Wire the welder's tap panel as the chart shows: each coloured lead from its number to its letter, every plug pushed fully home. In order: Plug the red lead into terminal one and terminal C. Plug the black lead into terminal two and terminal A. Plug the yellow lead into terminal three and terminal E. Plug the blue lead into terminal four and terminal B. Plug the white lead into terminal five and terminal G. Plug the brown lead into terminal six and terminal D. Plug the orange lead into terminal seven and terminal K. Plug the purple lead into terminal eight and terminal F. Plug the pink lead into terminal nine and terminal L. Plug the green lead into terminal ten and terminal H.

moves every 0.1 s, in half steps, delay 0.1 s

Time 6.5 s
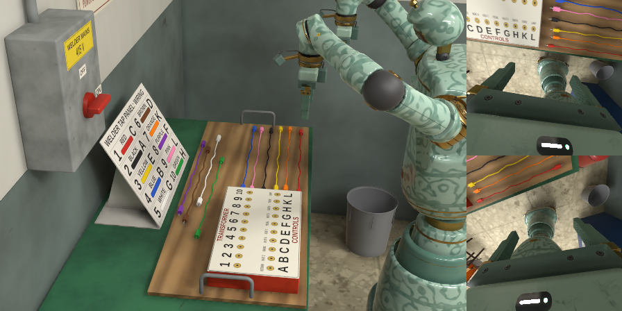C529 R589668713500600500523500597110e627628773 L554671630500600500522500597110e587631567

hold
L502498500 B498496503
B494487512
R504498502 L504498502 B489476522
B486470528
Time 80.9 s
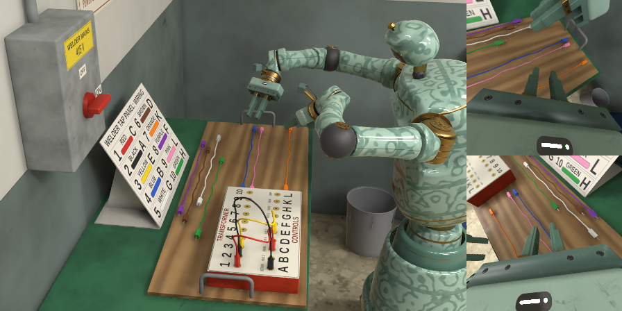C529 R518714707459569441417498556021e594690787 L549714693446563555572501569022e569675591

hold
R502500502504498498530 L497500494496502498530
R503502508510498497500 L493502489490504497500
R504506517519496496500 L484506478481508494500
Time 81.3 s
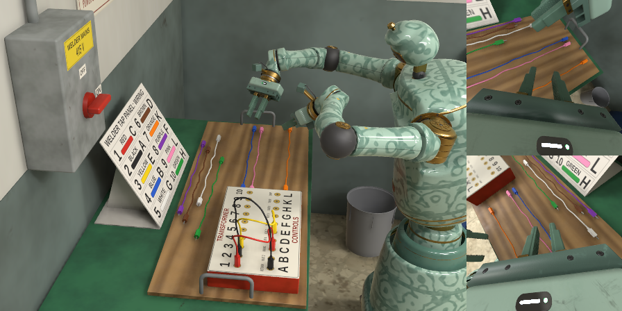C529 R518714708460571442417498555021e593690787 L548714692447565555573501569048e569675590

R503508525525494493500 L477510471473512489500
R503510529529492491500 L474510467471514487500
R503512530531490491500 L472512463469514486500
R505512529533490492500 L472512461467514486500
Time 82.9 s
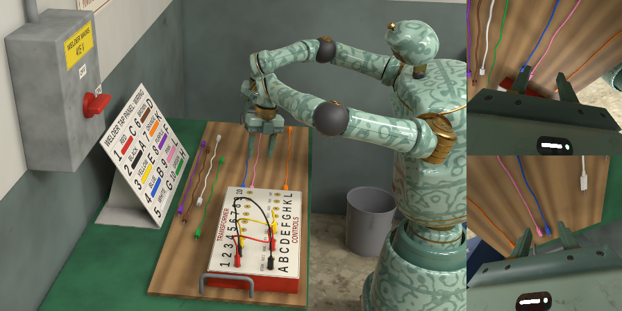C529 R521726732492598520404488523051e584674766 L524726662490598485598512518052e566667607

R503526529534496486500 L470526462469520492500
R503526529534496486500 L470524462467520492500
R505526529532494486500 L470524462467520490500
R505524529530494485500 L472522467471520491500
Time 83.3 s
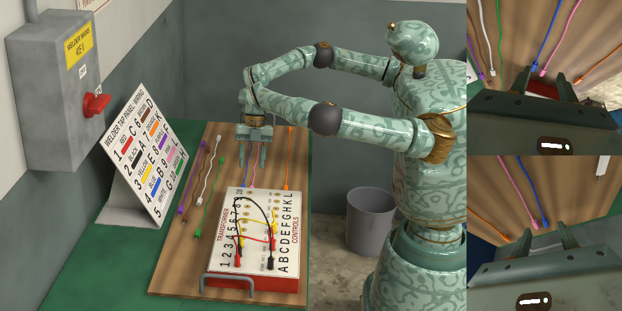C529 R522732739502591542402494518051e581676757 L517732654494593464600507501052e564672615

R505522525528496487500 L473522469473518493500
R502514516521496490500 L481516476478514496500
R503508510515498494500 L490508485486508498500
R503502506 L497504494
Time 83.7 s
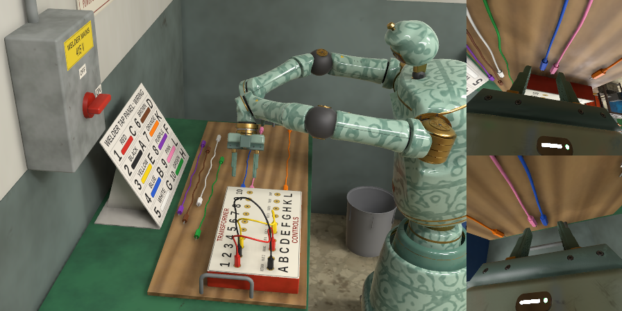C529 R522736744508581558401500514051e579680750 L511736648494586449599500489052e563677622

R502500502 L500502498498502500500
L500500500
L500498500
hold
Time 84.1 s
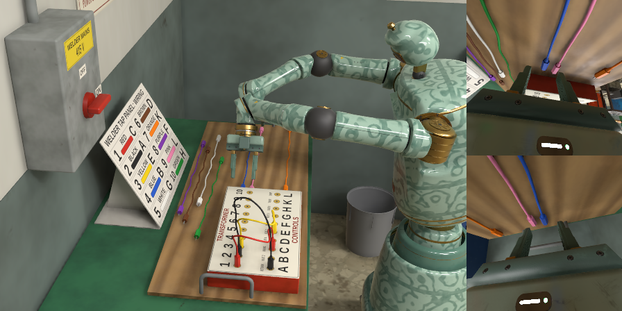C529 R522737744508580559401500514051e578681749 L511737647494585448599499487052e563679623

hold
hold
hold
R502500502 L502498502
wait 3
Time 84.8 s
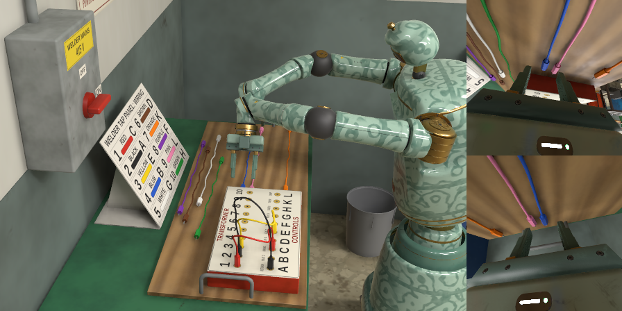C529 R522737744508580559401500514051e578681749 L511736648494585448599500487052e563678624

R503504508510498499468 L500506496492500501468
R504512519516498498500 L499514492484500502500
R501522522518498498500 L499522490481500504500
R502524520516498498500 L499524488483500504500
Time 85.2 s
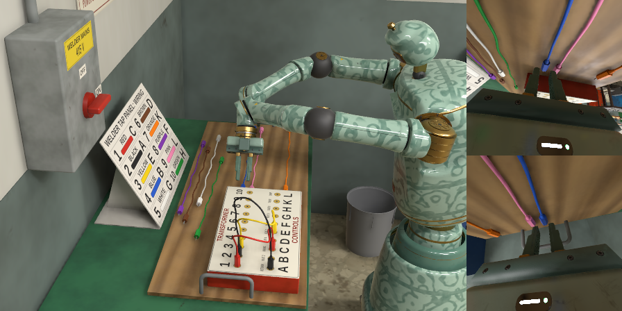C529 R522739747509575565401500513019e578682749 L511739647493581441599500487020e563680626

R503520512510500499500 L499520490490500501500
R502514504 L500514496
R502508502502500500500
L502502500
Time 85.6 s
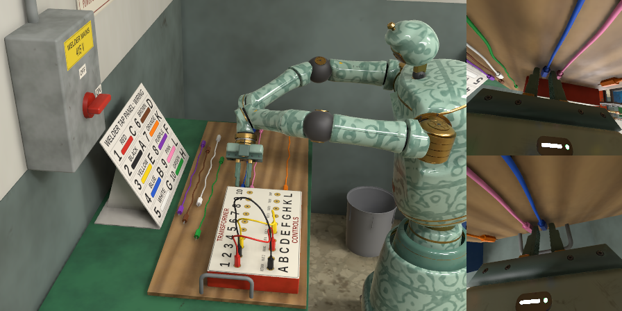C529 R523743749509571570401500513019e578686747 L510743645492577437599500487020e563683628

hold
hold
R502498498500500500480 L500498500500500502480
hold
L502498500500500500500
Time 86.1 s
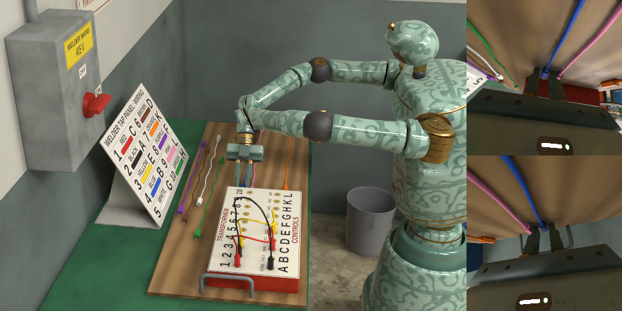C529 R523743749509570570401500513015e578686747 L510743645492577437599500487014e563684628

hold
R500496498496500500500 L502494500502500500500
R500488496492500501500 L502488504508500499500
R501478492484500502500 L503478508516500498500
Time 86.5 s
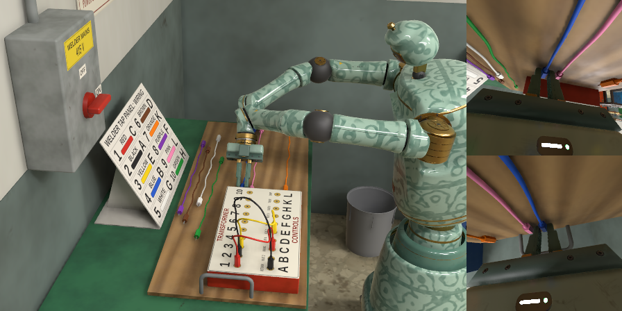C529 R523743749509572569401500513013e578686747 L510742645492578437599500487014e563683628

R500466486475500505500 L505468513527498497500
R500460482469502507500 L506462515532494500500
R501460478465506508500 L511460513534490504500
R499462476465508510500 L515462512535488508500
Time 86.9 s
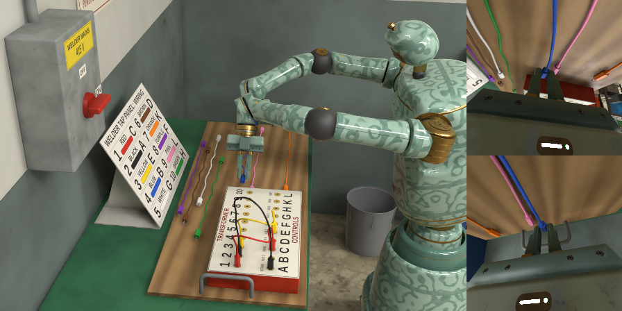C529 R522736746506584554401499513013e579681753 L511736648494588454599502490014e563678621

R499464474467508510500 L519464510535484510500
R499466474469510511500 L519466510533482510500
R499468474468510512500 L519466510533482510500
R499466474468510512500 L519468510533482510500
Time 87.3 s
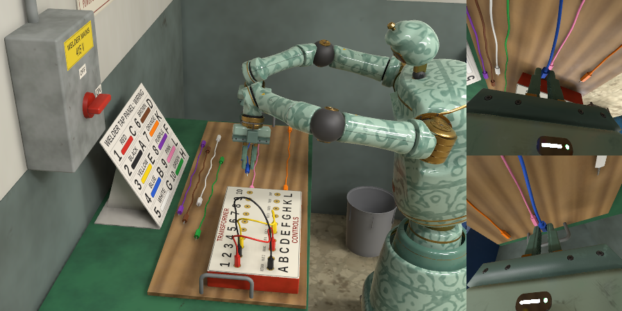C529 R522728739501596529403494522013e582675762 L515727651490597479599511505014e566672605

R499464474468510512500 L519466510533482510500
R499466474466510512500 L519466510535482510500
R499470474466508512500 L519470510535482510500
R499476472467508510500e514496532 L519474510533482510500
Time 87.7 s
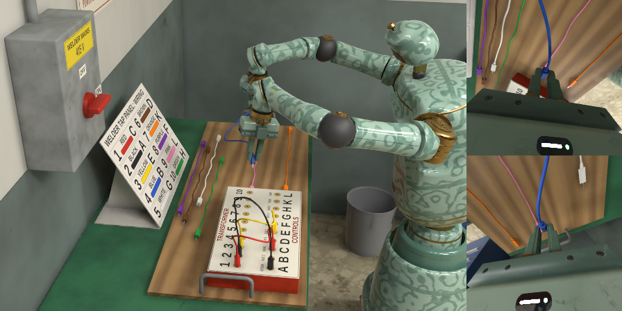C529 R521722734494599508405492529013e585674768 L519721653484599499597516520014e569670595

R499482470469510511500e516502532 L519480512533482510500
R498488468468510512500 L521488512533482512500
R498492466466508512500 L523494513533482512500
R498496466466508512500 L523496513533484510500
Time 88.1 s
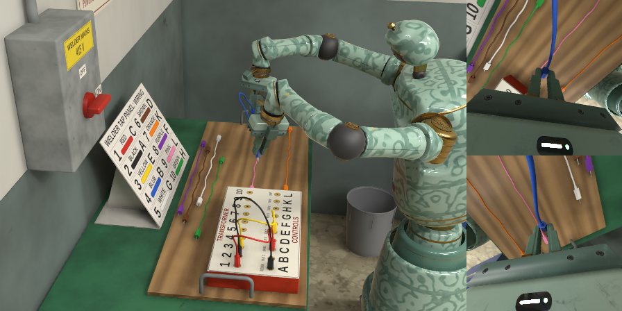C529 R521718728485598486408492538013e588675775 L523718655474595520591517537014e573672583

R498496468468510512500 L522496515533484510500e526518453
R500494468468510512500 L522494515533482510500
R500494468466510512500 L523494513535482512500
R498494466466508512500 L523494513535484512500
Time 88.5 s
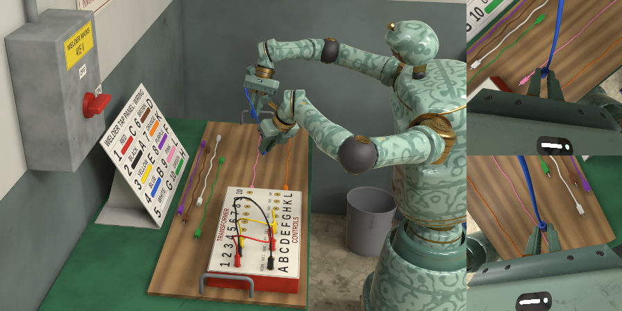C529 R520717720475590464411493546013e590680782 L527717658464585538584513552014e578676573

R498496466468508512500 L523494513533484512500
R498496468468510512500 L522496515531484510500
R497494470469510511500 L520496514531484510500
R499494476475506509500 L517496510525486509500
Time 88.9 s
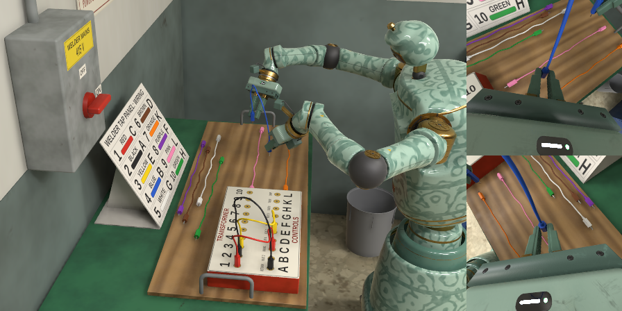C529 R519717713464577447415497553013e593688787 L532716661451570552576505565014e584682565

R500496482483504508500 L513496506517490506500
R501498490489502505500 L507496505510496503500
R500498496 L504498502
L502500500502500500500
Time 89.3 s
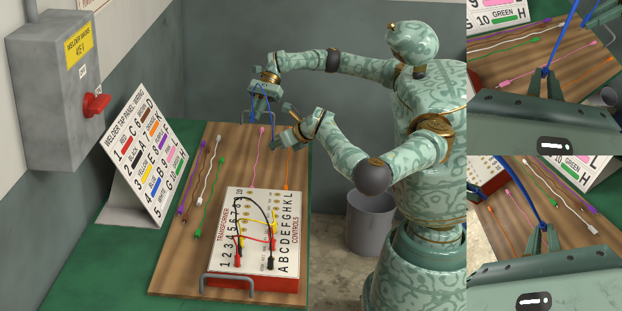C529 R519716710459568439417500556013e595693789 L534716663446562556572500569014e586685562

hold
hold
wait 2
B500505504
B501516511
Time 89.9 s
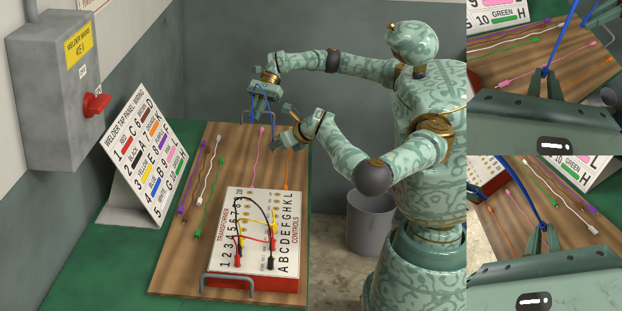C529 R519716710460569439417500556013e595693789 L534716662446562557572499569014e587686562

B502529519
B503540527
B503549534
B503557539
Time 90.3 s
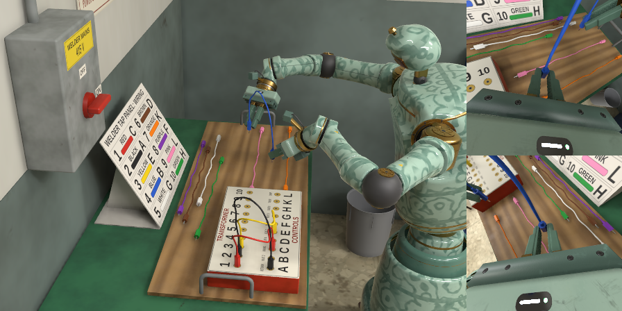C529 R514716686464568437413500550013e583693765 L533716639442562553567499574014e593686538

B504562542
B504565544
B503564544
B503561542
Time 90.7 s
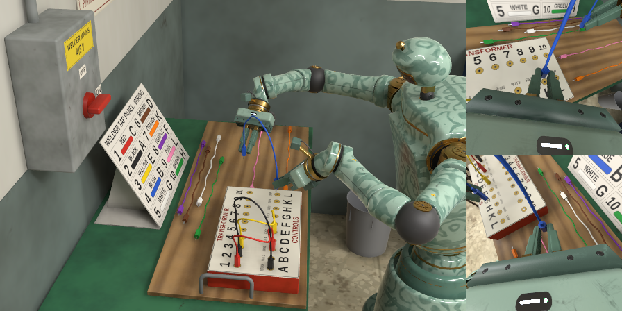C529 R510716644471569433408500540013e572693736 L534716600437562546559499581014e603686511

B503554537
B503546532
B503536525
B502525516
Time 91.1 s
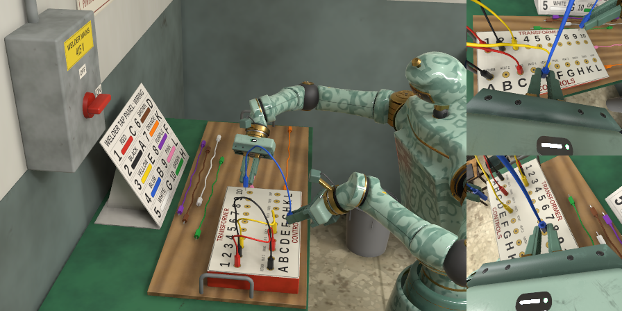C529 R511716602479569431404500529013e562693700 L539716561432562539549499587014e618686480

B501512508
hold
hold
hold
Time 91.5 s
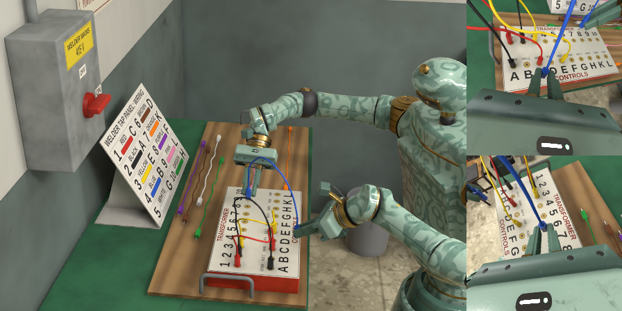C529 R512716591481569430404500526013e560693690 L542716551431562537546499589014e623686472

hold
R498502484 L490502497
R494506463 L477504493
R487514434 L458510483
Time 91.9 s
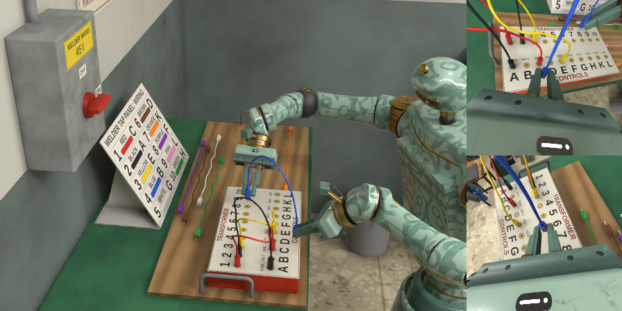C529 R512716590481568430404500526013e559693689 L541716551430562537546499589014e623686472

R484518414502500500500 L446514478
R483520416502502500500 L446516480500500500500
R488520428500502500500 L454516483
R493514453 L471512489
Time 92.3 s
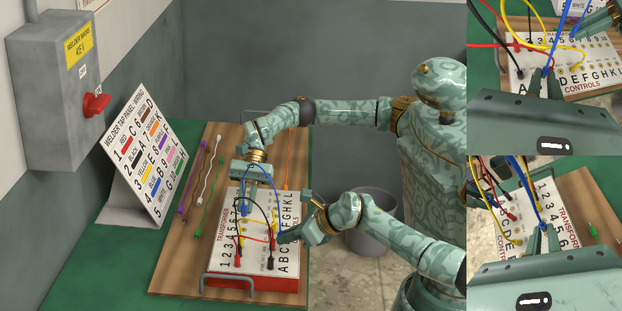C529 R509721574482570431403501526013e555694673 L530719547431562537546499589014e619688474

R495510473 L485510494500498500500
R499508490 L494508497
R500510498 L500510500
R502508500 L502508500
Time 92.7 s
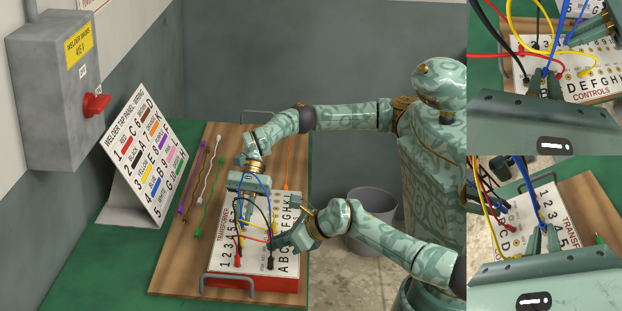C529 R507723567481569430404501527013e555695666 L526722545431562537546499589014e617689475

R502504500
hold
hold
hold
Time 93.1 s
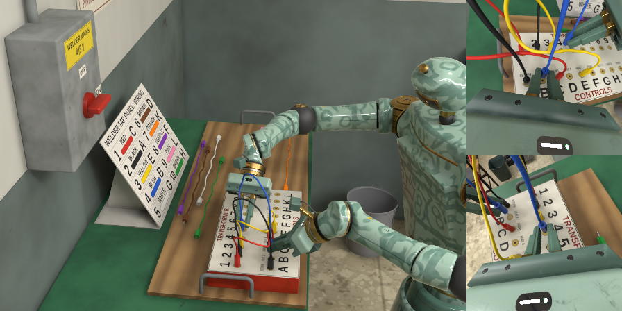C529 R507725567481569430404501527013e555696666 L526723545431562536546499589014e617690475

hold
R500498500 L500500500
R500498498
hold
L502498498
hold
L502498500
